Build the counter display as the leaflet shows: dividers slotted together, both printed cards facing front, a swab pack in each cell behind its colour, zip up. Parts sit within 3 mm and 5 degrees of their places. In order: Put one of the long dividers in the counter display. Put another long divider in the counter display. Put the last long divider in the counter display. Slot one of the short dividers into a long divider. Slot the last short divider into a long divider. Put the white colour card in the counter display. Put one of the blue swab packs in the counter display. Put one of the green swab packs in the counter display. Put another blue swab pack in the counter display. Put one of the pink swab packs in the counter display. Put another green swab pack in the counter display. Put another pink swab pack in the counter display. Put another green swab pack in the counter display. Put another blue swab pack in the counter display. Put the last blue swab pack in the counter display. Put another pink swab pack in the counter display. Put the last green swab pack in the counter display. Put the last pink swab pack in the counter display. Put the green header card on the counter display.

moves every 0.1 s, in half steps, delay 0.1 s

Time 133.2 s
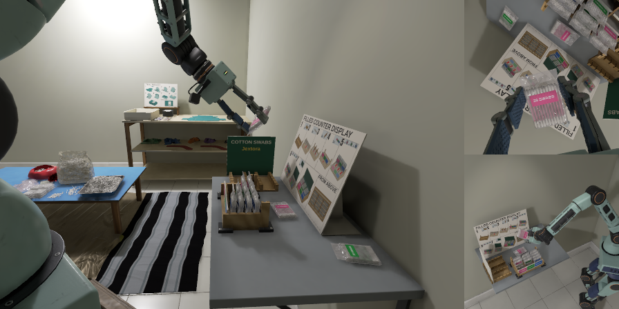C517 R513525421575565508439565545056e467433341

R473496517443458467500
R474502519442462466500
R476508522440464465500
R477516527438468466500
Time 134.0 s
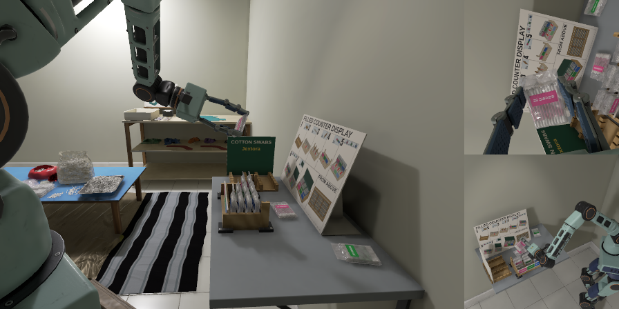C517 R504529432595531508480578441056e457452364

R493534519460488478500
R495530515466492484500
R494532516466492484500
R495538518468492483500
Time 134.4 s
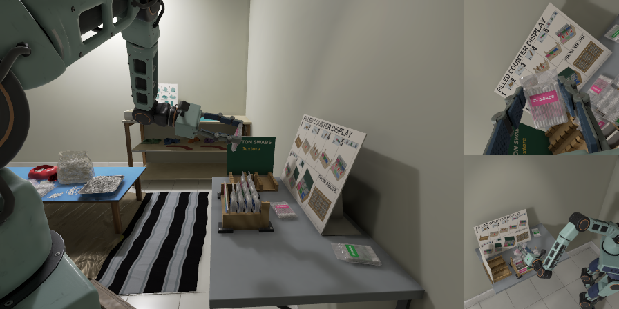C517 R502537436598519508495556417056e453463371

R495544518468494483500
R495546515466496484500
R497546514466496484500
R498550511469496485500
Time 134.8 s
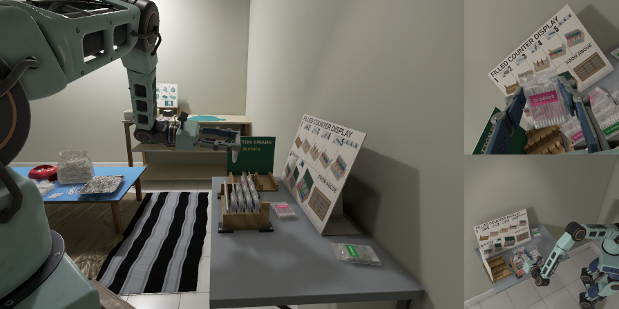C517 R501545439599510508504536407056e449473376

R499554510471498485500
R498556511472498487500e488570515
R498556508471498488500e490572514
R499552506474498488500e489566509
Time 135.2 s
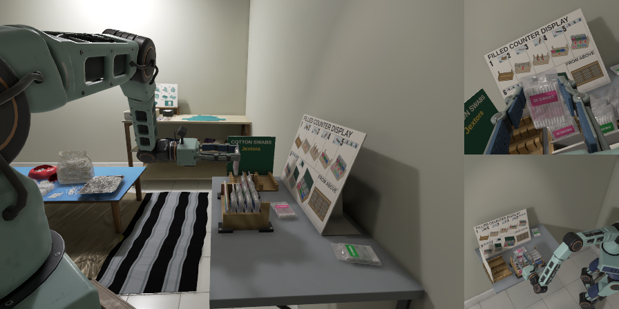C517 R501557442600502508507512401056e446489380

R499546503480500491500
R500528500490500495500
hold
hold
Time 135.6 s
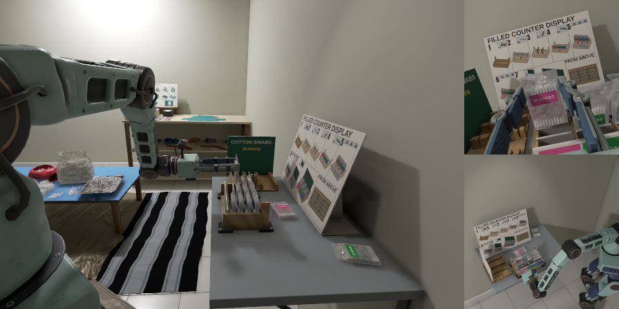C517 R501566442600496508508496400056e444501382

hold
R503516501
R504534500498500501500
R504548500
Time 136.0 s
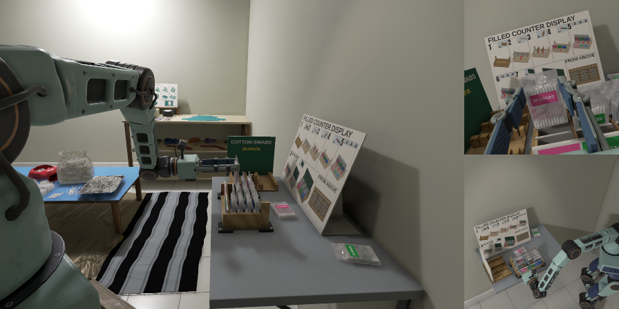C517 R501568442600496508508496400056e444504382

R502552499
R499550498500498500500
R499542498
R499522498
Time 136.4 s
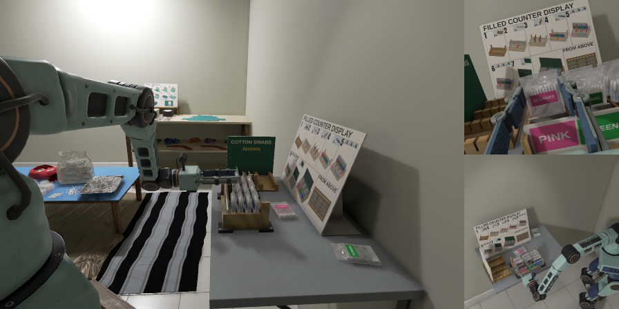C517 R501579442600496508508495400056e442514381

R501512497
hold
hold
hold
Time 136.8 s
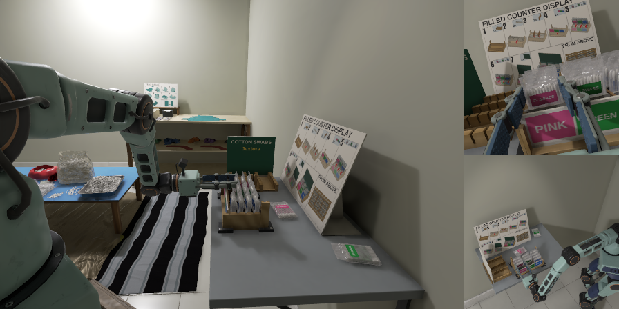C517 R501581442600497509509495400056e442515381

R500500500500500500503
hold
R500496500
R500490500
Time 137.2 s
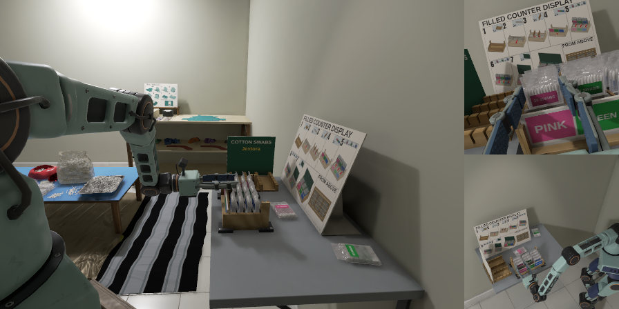C517 R501581442600497509509495400059e442515381

R489482498
R469476496
R468464483e495458503
R487450461
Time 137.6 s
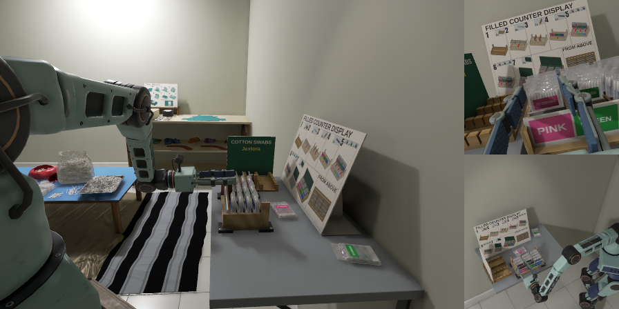C517 R496575440600497509509495401059e441508382

R517442437500502500513
R542448421
R558458413e523414488
R569468411
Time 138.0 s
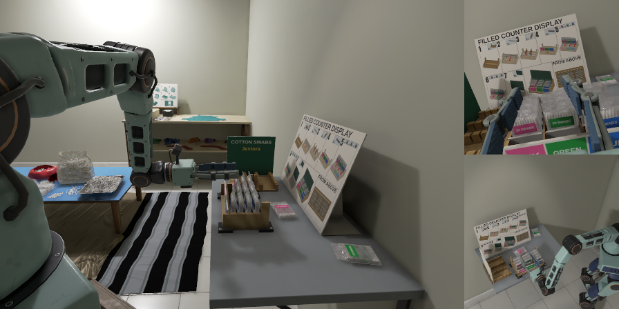C517 R503564424600497510509495401072e446487380

R571476411502504503500
R580484413502506511500
R585490417499506517500
R588498419501508523500
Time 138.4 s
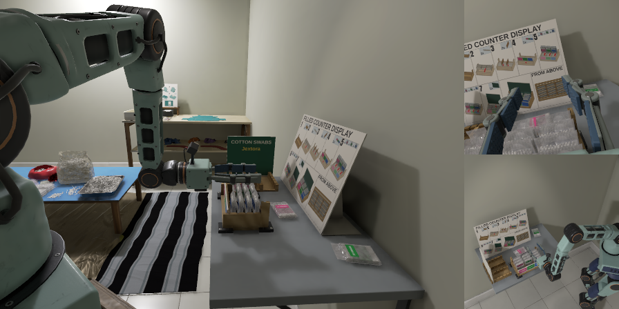C517 R519560405600504508508496400072e455473375

R588506422501510528500e573434458
R589514428501510531500e577438450
R594522435500508533500e579444445
R594530439502510537500
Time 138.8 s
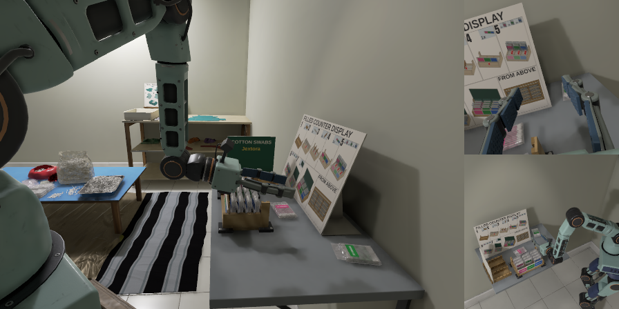C517 R539563388596527502502499400072e471459364

R594538447502510539500
R595546455500510540500
R592554465501512542500
R590562473502512544500
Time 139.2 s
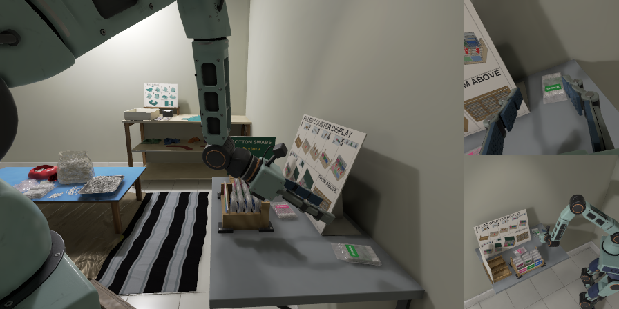C517 R559574377584554494493500400072e487454352

R575560483501510538500
R552550492500506526500
R529534500501504516500
R510514501
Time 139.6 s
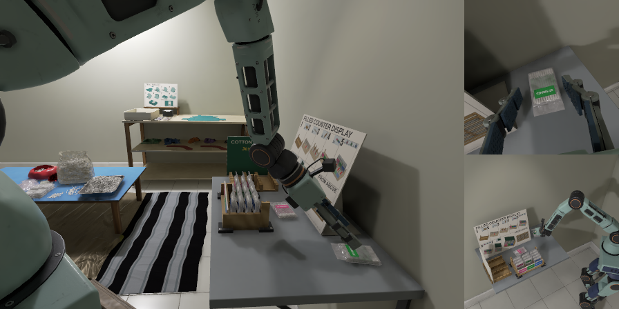C517 R571584374571570490487499401072e496457347

R500504500
hold
hold
R500520500
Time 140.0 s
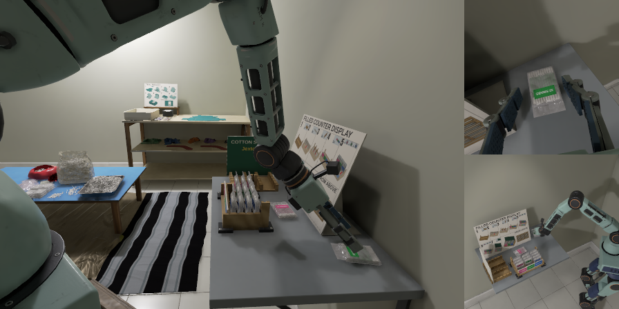C517 R571585375569571490487499401072e497459346

R500540500
R500544500
R498536501500498500500
R498522501
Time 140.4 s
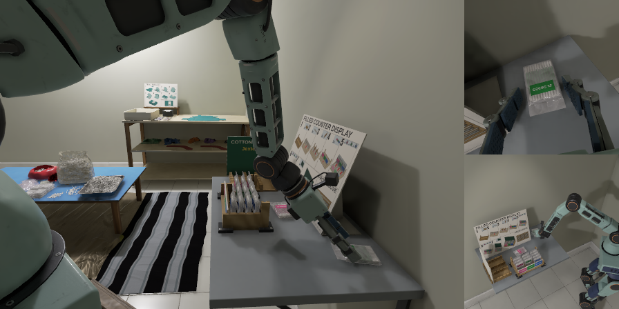C517 R571594374570571490487499401072e499465349

R500510500500500500482
hold
hold
hold
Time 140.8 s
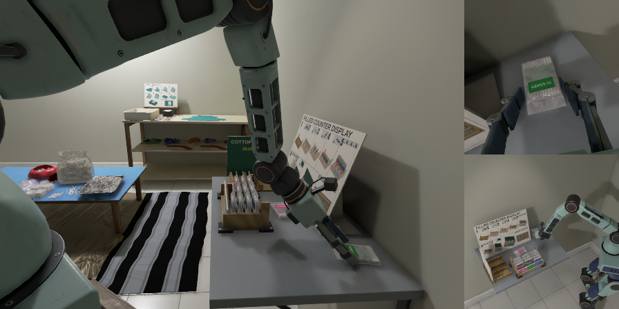C517 R572595375570571490487499401060e499466350

hold
R500502500
R500498500
R499476498e499480487
R499444498504502500500e492456477
R493414493522520498500e483432463
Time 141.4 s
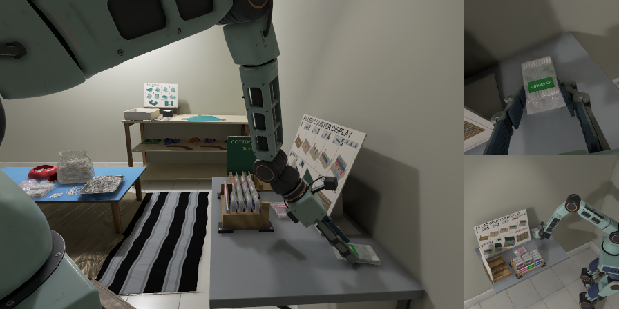C517 R571593374570571490487499401056e499464349

R486398485543538496500
R476390485553548497500
R467390490557554496500
R458394498557556496500
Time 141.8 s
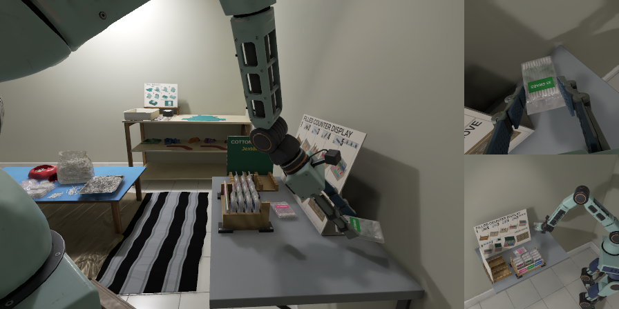C517 R567569372570571493460531414056e490442336

R449400506557556496500
R441408516558554498500
R435414525558554498500
R429424534558556498500
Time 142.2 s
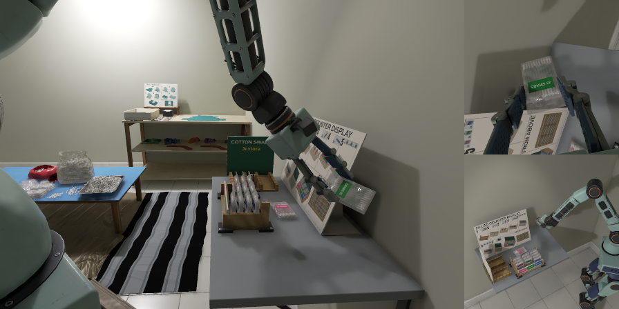C517 R557549374570571496437560451056e480431329

R424434542559554500500
R418446550558554501500
R412454559558556501500
R407470570558554501500
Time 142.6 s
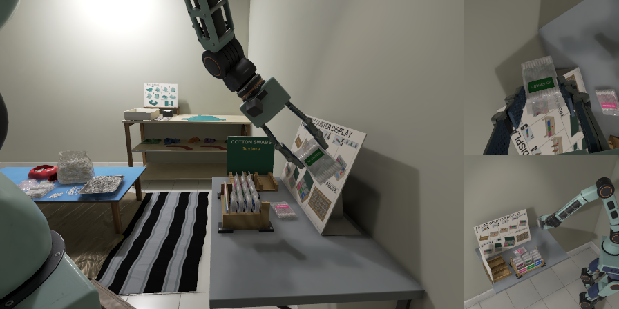C517 R541534383571571498430571510056e468425324

R406482575559554503500
R406500575556552502500e487518542
R408516578554550503500
R410536582552548502500
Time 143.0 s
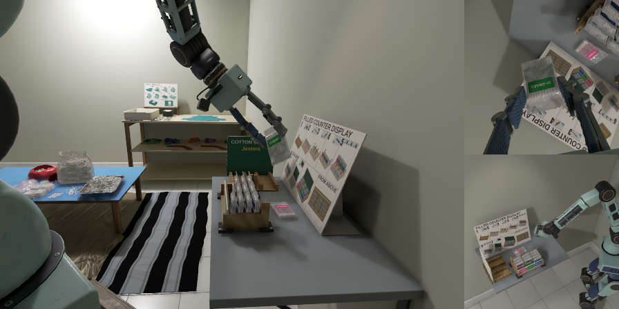C517 R521530399571571500446554564056e463426331

R415552579549546502500
R426570569545540504500
R438584559543536503500
R454598546535530503500
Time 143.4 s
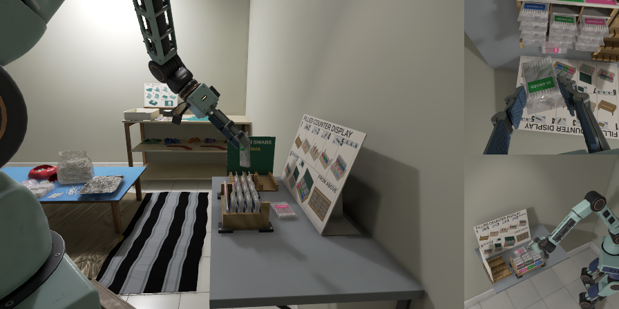C517 R502543418571571502478520595056e458439352

R468604535527522502500
R483584518517512501500e496550545
R494554506
R500528500
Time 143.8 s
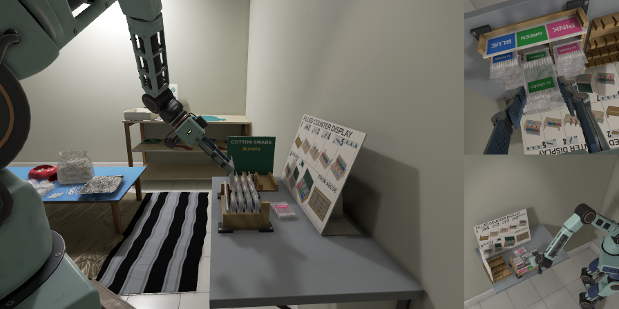C517 R496563425571570503492504600056e456451363

hold
hold
hold
R503516498
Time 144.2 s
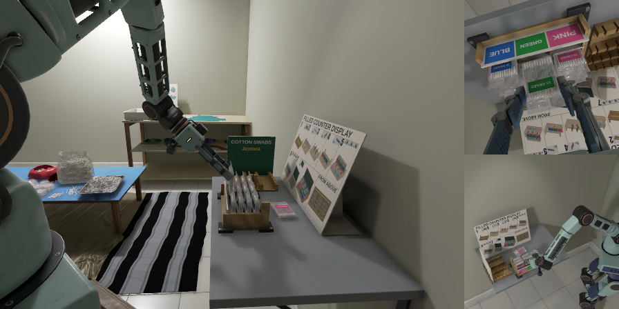C517 R496565425571570503492504600056e456451363

R506534498499500503500
R504546500
R502550499
R499548498
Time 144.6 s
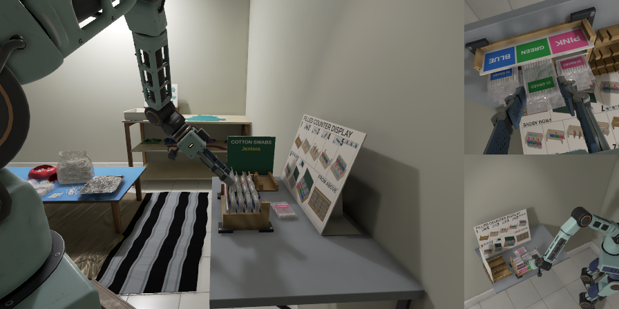C517 R496573424570571503492504600056e457456366

R501540497
R499522498
R500506500
R500500500
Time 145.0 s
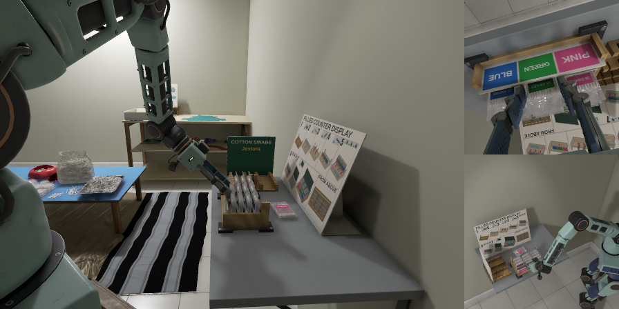C517 R496579424570571503492504600056e456460369

hold
R500500500500500500503
hold
R500498500
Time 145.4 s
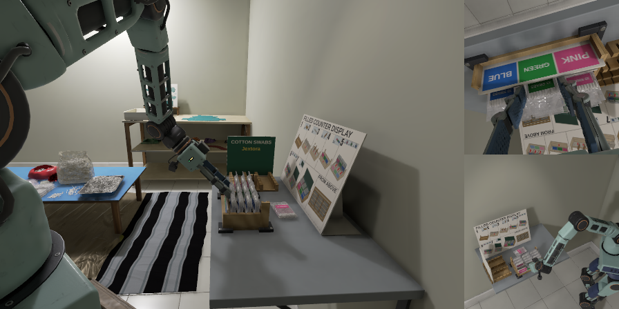C517 R496579424570571503492504600059e456460369

R500494500
R497486499
R482480497
R466474496
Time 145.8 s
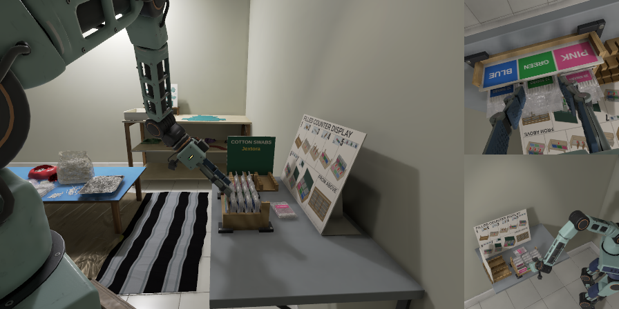C517 R495577424570571503492504600059e456458367

R469458496
R482442497
R492432498e505462471
R499430498
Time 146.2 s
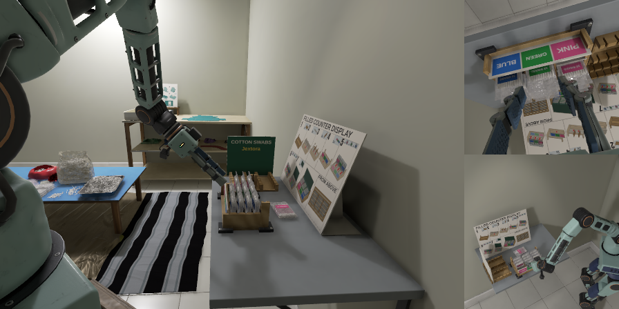C517 R490567423570571504491503600059e453452364

R502442499
R500460500
R501480502
hold
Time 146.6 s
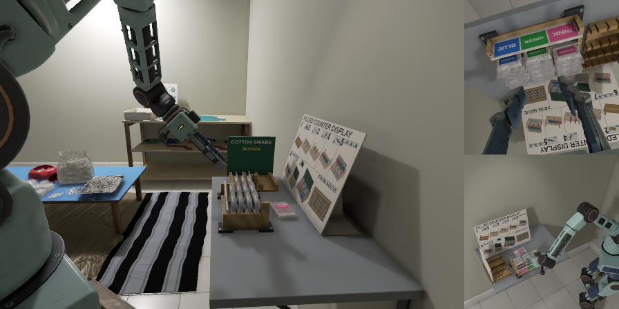C517 R490556423570571504491503600059e454445358

R500500500
hold
hold
B501502498
B502506495
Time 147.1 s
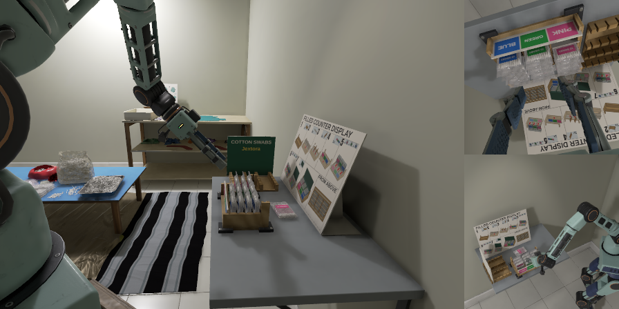C517 R490555423570571503492504600059e454445358

B503510491
B503513487
B505517483
B506520480
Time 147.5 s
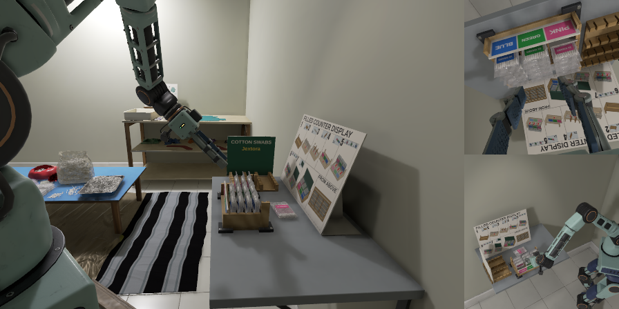C517 R492555425570571501495504600059e453445362

B507523477
B508526474
B509529471
B509532469
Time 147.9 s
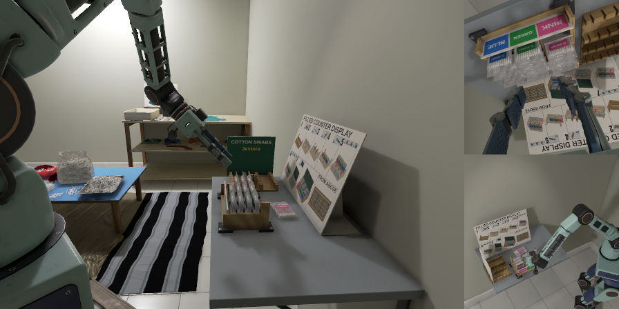C517 R495555429570571497501504600059e453445368

B510533467
B511534466
B512536464
B511537463
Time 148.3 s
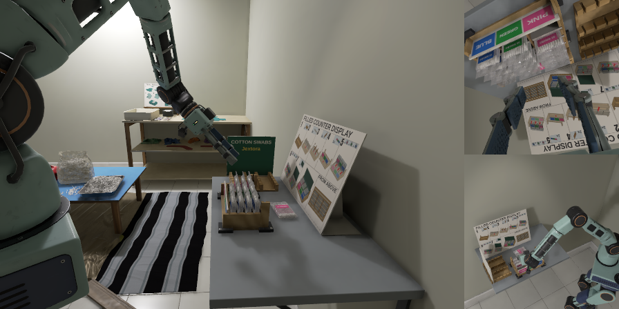C517 R501555435569571490511504599059e452445379

B511538463
B512538463
B512536463
B511536464
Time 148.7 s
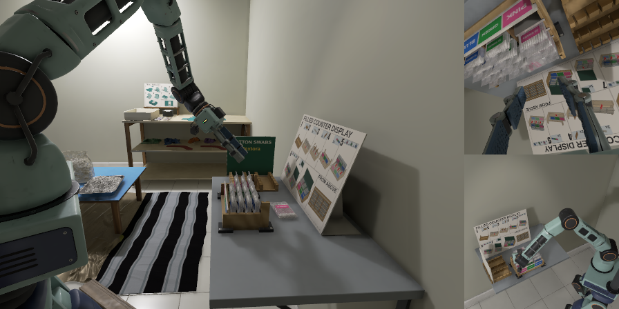C517 R508555443567571481524504597059e454445394

B511535465
B510533467
B510531469
B509530471
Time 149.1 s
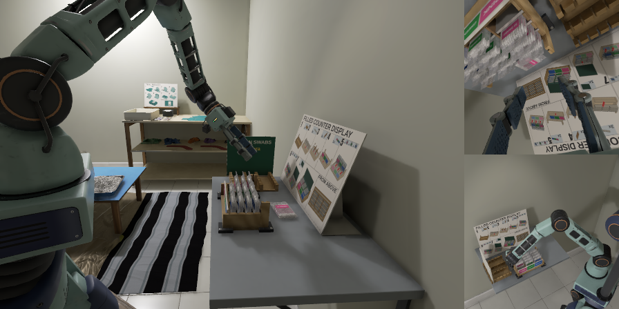C517 R516556447565571474534504594059e456445405

B508527474
B507524476
B506521479
B505518482
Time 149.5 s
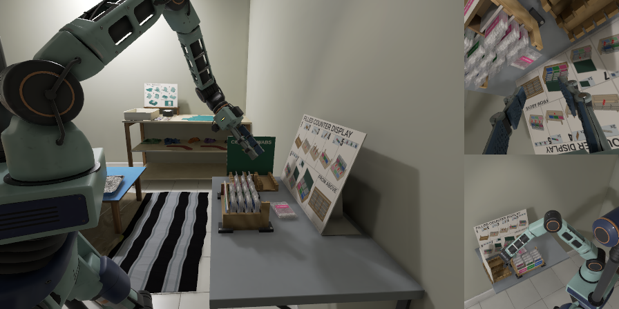C517 R521555451563571468542504591059e458445412

B504514486
B503510490
B502506494
hold
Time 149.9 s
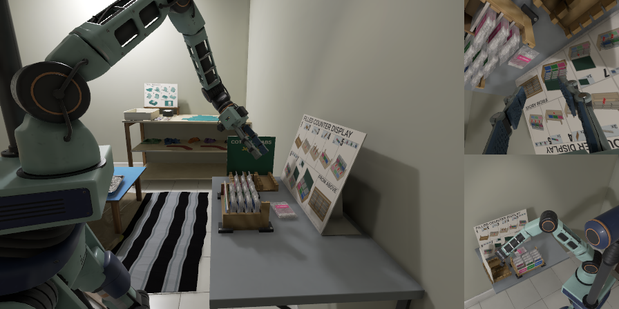C517 R524555452561571466545504589059e460445415

hold
hold
R525502491512514507513
R552508481523528514500
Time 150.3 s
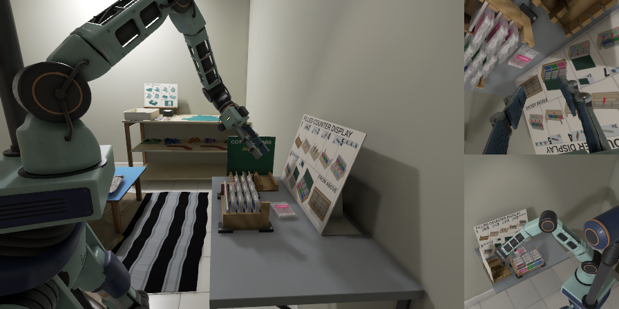C517 R525556452561572466546503589060e461445414

R571526466531540518500
R574544460533548522500
R561562451531552523500
R542574447527554523500
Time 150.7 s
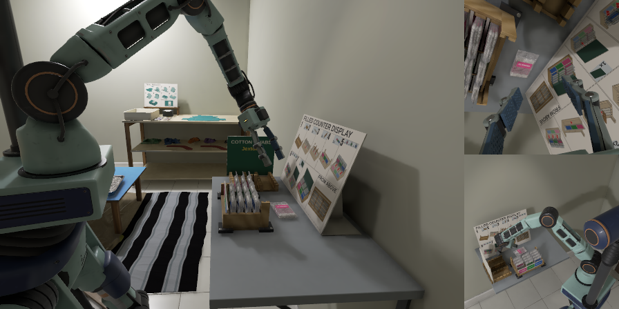C517 R538561445542585467570494572072e471449408

R516582451524554523500e566554462
R496582460520550520500e557550466
R489568472513538516500
R491548487506524510500
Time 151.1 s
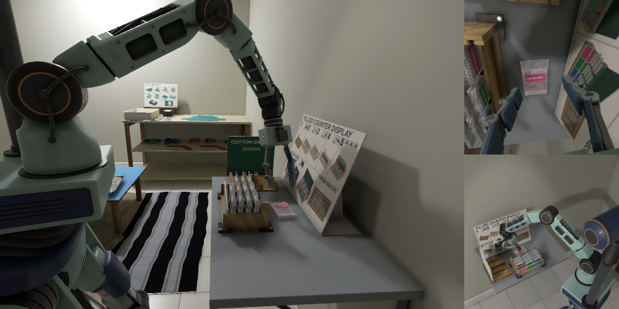C517 R542580434511596473594498533072e487463399

R495526496503512505500
hold
hold
hold
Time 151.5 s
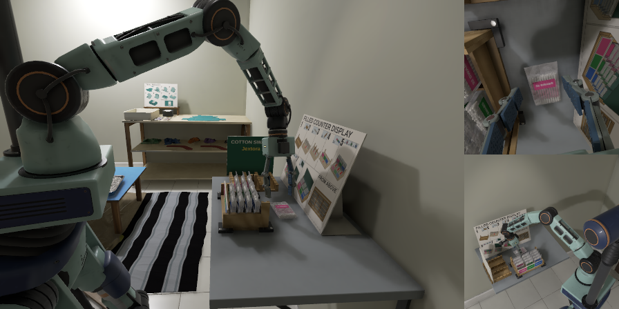C517 R541585433506596474597501525072e488465399

hold
R505522497500508500500
R510544494500516500500
R508546497500512500500
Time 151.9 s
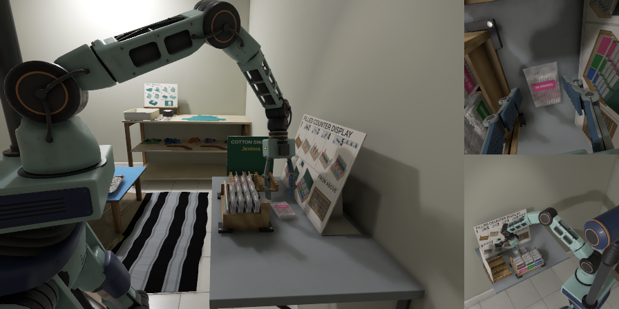C517 R542590432504596474598501519072e490469400

R504532500
R500518500
R500508500500500500482
R499504498
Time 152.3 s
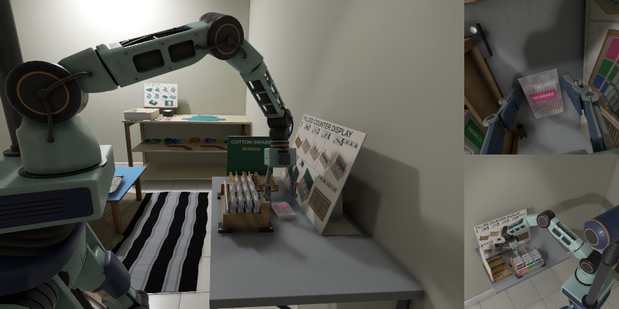C517 R542595432504596474598501518072e491472401

hold
hold
R500496500500498500500
R500474500500496500500
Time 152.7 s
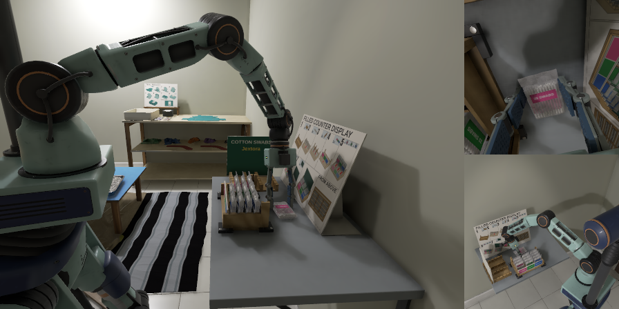C517 R542595432504596474598501518056e491472401

R498448501500488500500
R490426506499462498500e477438479
R478416514496436498500e466422477
R468418521493424497500e459422484
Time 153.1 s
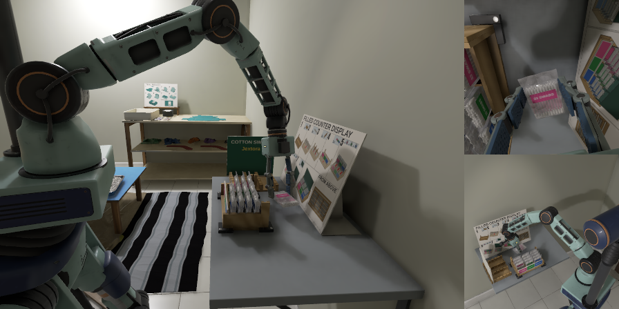C517 R541582433510596475592500538056e488464398

R461430528489424498500e455432489
R456440528485426495500e455444496
R453446530482424495500
R450450530481426496500
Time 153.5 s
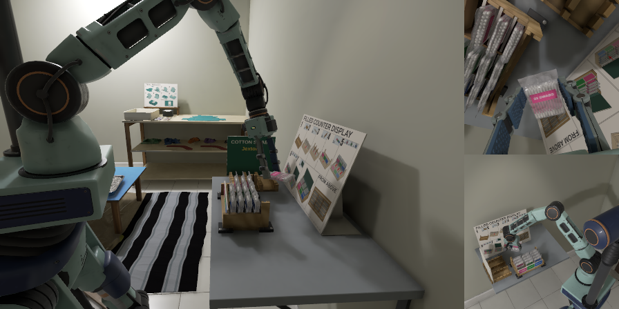C517 R532567439527594478555503583056e478448396

R452458529478428495500
R449462528475428495500
R450466525471428492500e463472502
R453470523469432492500
